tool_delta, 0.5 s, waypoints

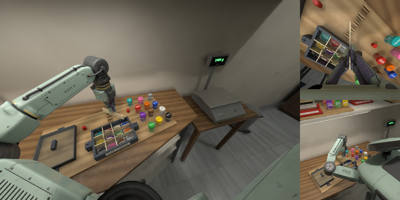R -215 398 396, -1 100 1, 42 0 91, 2. Base. Camera 1355, 0 64 77, 100 0 0

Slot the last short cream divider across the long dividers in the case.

R417461509500499569498
